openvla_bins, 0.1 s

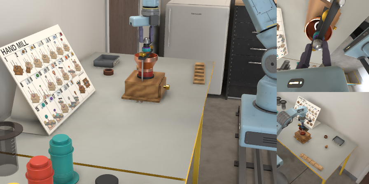R 43 -205 1496, -1 94 35, 92 -12 37, 30. Base. Camera 1312, 2 -94 -35

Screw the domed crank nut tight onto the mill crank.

128 128 128 128 128 128 65 128 128 128
